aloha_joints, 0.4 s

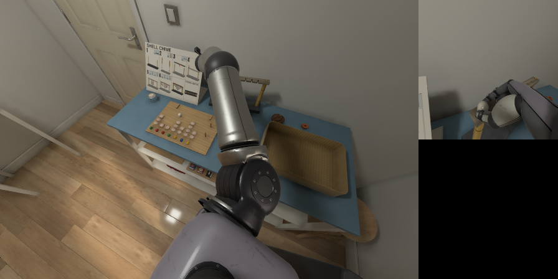R joints 119 42 -16 52 106 39 -34, 489 -687 1028, 48 -40 -78, -60 -80 4, 7, tips 13 24 104, 14 52 105, 6 37 55, -8 35 49. Torso joints 834. Base. Head -55 58. Camera 89 -58 1492, 30 -43 -85, -82 -57 0
[2.077, 0.741, -0.272, 0.906, 1.858, 0.682, -0.588, 0.09, 0.013, 0.024, 0.104, 0.014, 0.052, 0.105, 0.006, 0.037, 0.055, -0.008, 0.035, 0.049, 0.834, 0.000, 0.000, 0.000, -0.961, 1.011]

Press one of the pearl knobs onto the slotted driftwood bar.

[1.993, 0.745, -0.251, 0.843, 1.908, 0.666, -0.611, 0.00, 0.017, 0.055, 0.090, 0.019, 0.022, 0.089, 0.006, 0.038, 0.053, -0.008, 0.036, 0.047, 0.833, 0.000, 0.000, 0.000, -0.960, 1.011]
